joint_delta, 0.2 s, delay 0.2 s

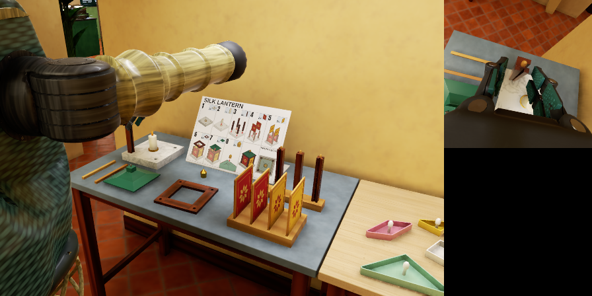R joints 89 23 71 77 111 37 -28, 911 74 183, 20 57 -80, 94 -34 0, 49. Torso joints 775. Base. Camera -474 -565 718, 90 16 -41, 17 -98 0

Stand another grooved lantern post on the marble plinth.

R511503502507501507506499 B500500500
